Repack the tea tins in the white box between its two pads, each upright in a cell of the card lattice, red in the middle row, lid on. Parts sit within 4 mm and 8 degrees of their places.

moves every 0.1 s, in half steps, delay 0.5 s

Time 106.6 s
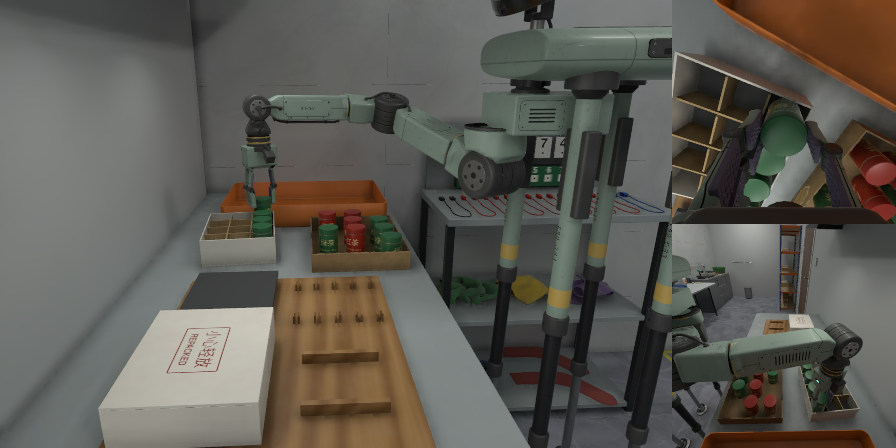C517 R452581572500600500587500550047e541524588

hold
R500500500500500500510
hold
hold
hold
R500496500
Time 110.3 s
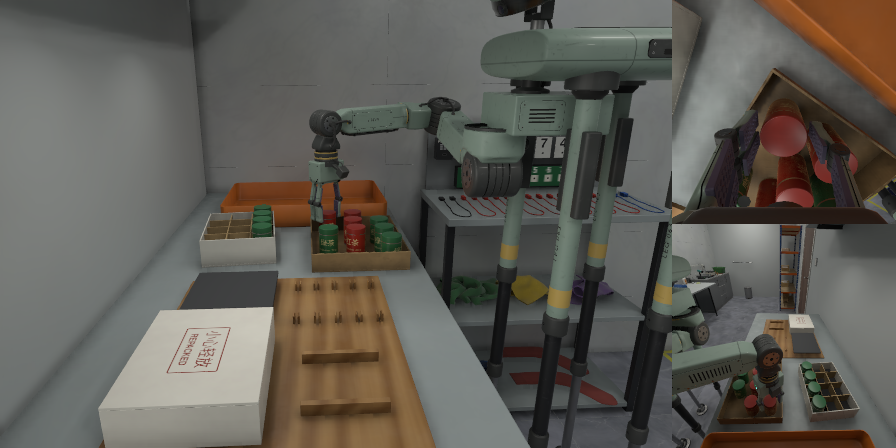C517 R497591571500600500579500561057e580529605

R500500500500500500495
hold
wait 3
R500488500
R500474500
R500454500
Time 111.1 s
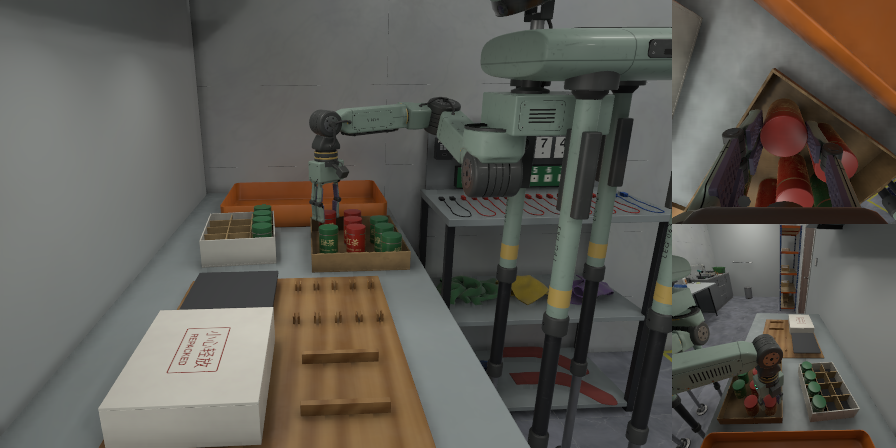C517 R497591571500600500579500561047e580529605

R500438500
R500424500
R496422500
R470428501500496500500
R438442500500492500500
R407464497500488500500
R393488496502488501500
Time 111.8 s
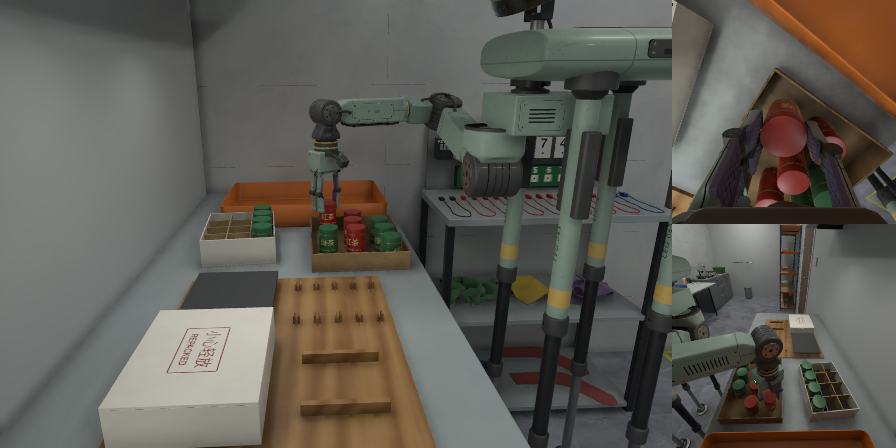C517 R497582571500600500579500561047e581525604

R387500499502486501500
R386502498501486503500
R383502499501486503500
R383502499501486503500
R387502499501486503500
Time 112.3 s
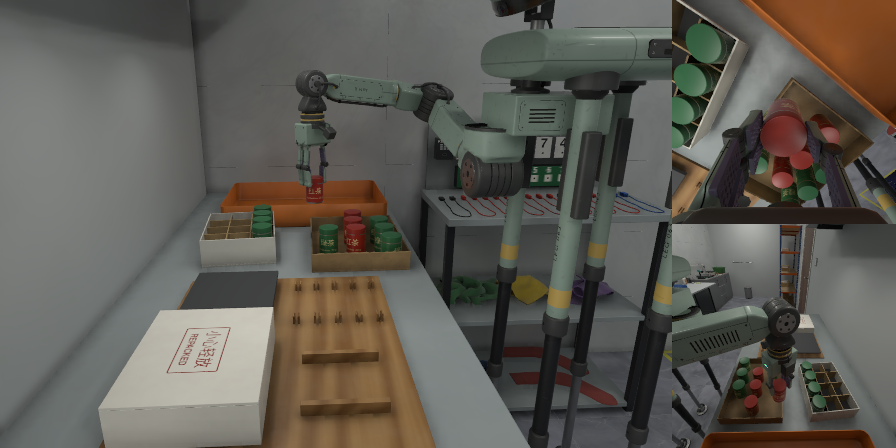C517 R485565571500600499576501565047e570519600

R394502499503486503500
R417510499503488503500
R445518499
R474516501
R490508503501498503500
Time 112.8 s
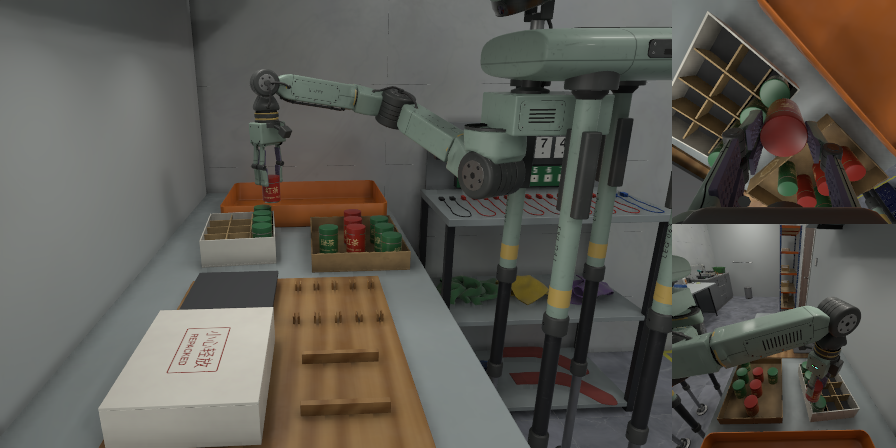C517 R456565570501600499568500574047e542522588

hold
hold
R502516501
R503536499
R502552501
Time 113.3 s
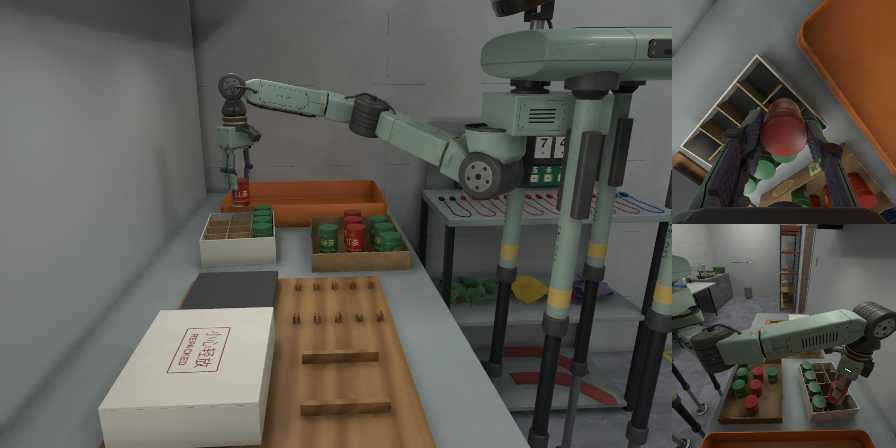C517 R437568570500600499562500579047e525526574

R500558500
R500560500
R500556500
R500542500
R500526500
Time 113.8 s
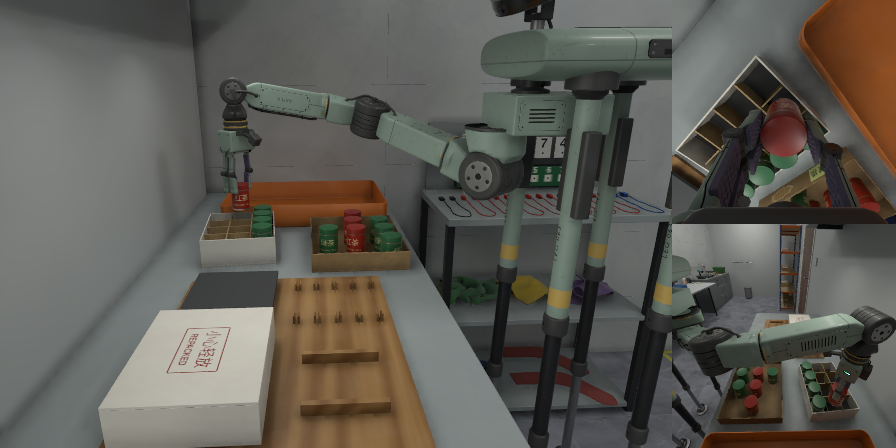C517 R437572570500600500561500579047e526527576

R500512500
hold
hold
R500500500501500498510
hold
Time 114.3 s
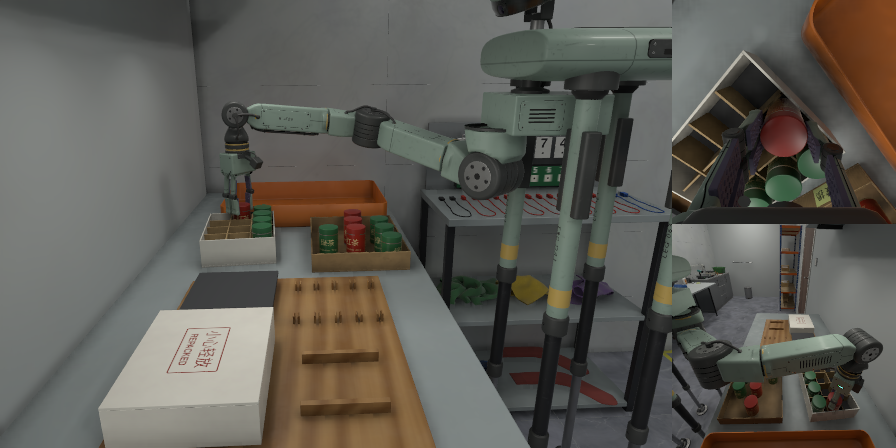C517 R437585570500600500561500579047e527534580

R500500500
hold
R500486500
R500460500
R517442500499502502500
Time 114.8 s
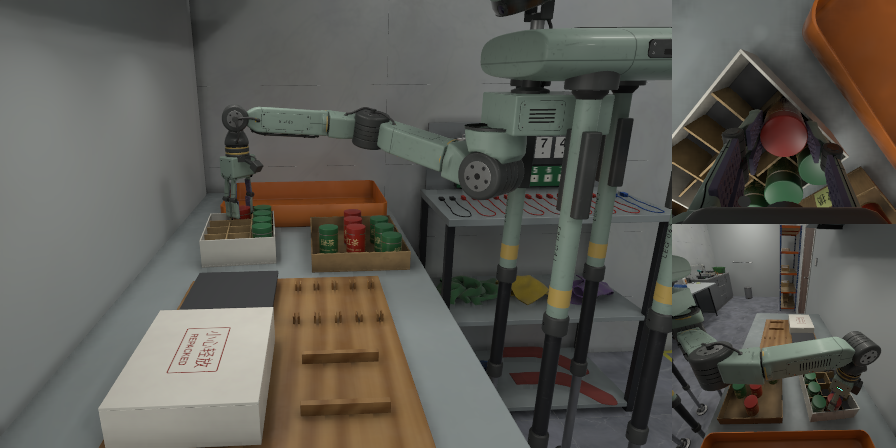C517 R437587570500600500561500579048e527535580

R547442500500506500500
R578458503500508500500e571460550
R595480503500508500500e587470560
R607496504498510499500
R610502503499512497500
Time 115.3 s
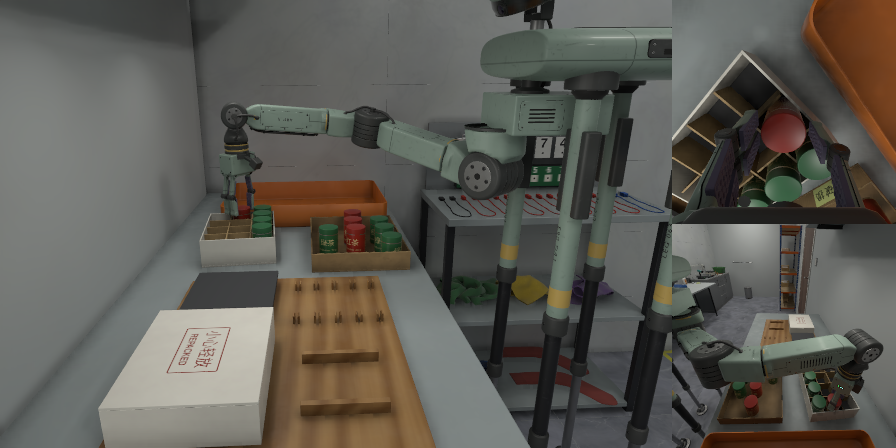C517 R437585570500600500561500579057e527533579

R612500503499512497500
R610500503499510497500
R610502503499510497500
R612502503499512497500
R610500503499512497500
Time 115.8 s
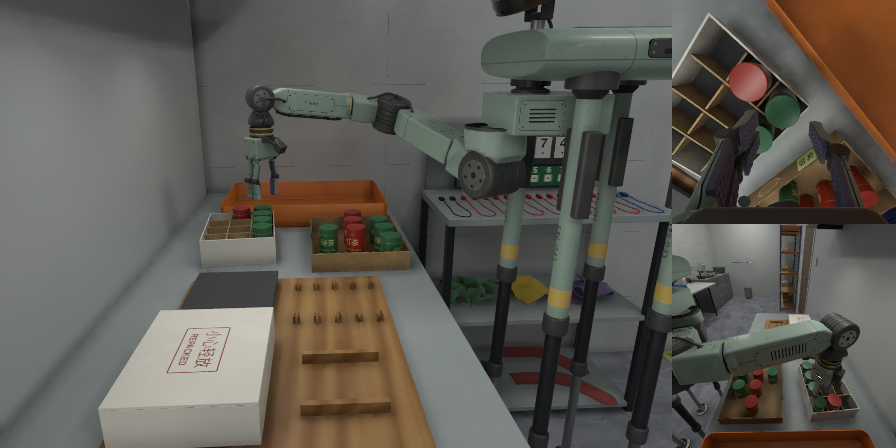C517 R457575571499600500566500575057e544525591

R610500503499510497500
R610504503499510497500e605496509
R606510501496510499500e604500502
R583520501499508497500e580510502
R549532501499506497500e544518503
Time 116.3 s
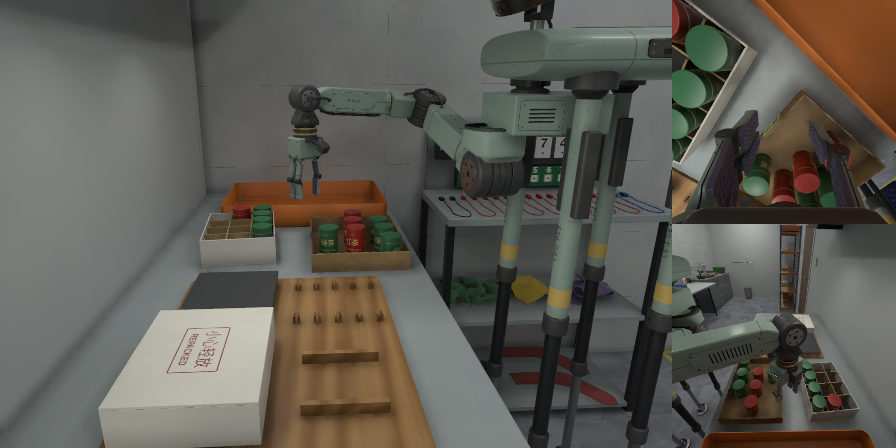C517 R486575571499600501573500568057e571523601

R519532501e516514504
R504518501
hold
hold
R500512500
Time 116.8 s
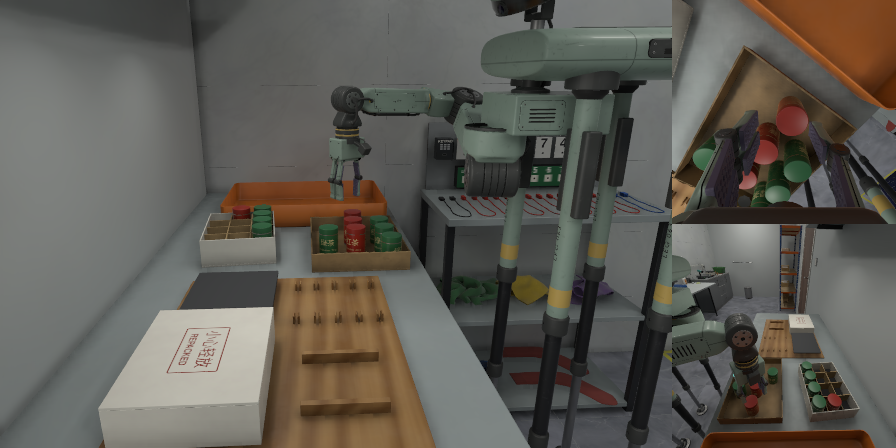C517 R510576572499600500579501562057e597523604

R498524499
R498534499
R498536499
R500534500
R500526500
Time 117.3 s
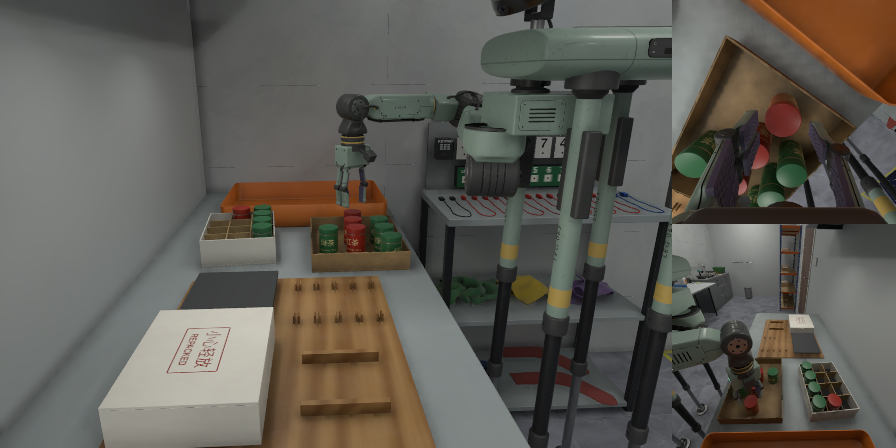C517 R514581572500600500580500560057e599525604

R500516500
R500506500
hold
R500500500500500500486
R500500500
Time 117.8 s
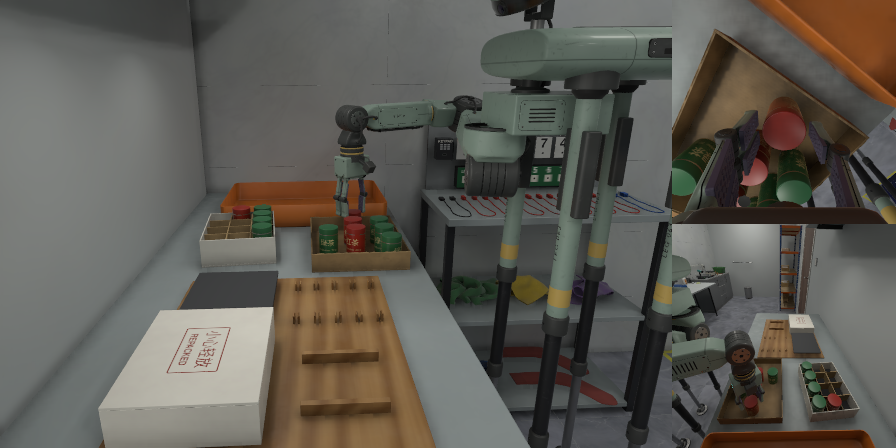C517 R514589572500600500580500560057e598528605

hold
hold
hold
hold
R500500500500500500495
